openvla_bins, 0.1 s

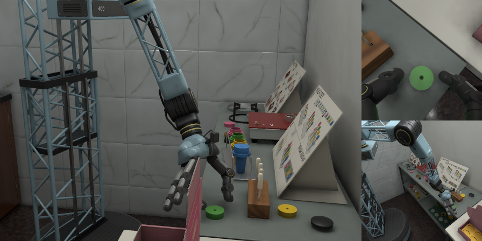R 89 204 1048, 31 90 -31, -85 12 -51, 60, tips 0 -43 176, 30 124 157, 0 40 178, -30 124 157. Camera 527, 0 -96 -27

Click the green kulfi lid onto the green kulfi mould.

128 133 129 128 128 128 100 128 128 128 128 128 128 128 128 128 128 128 128
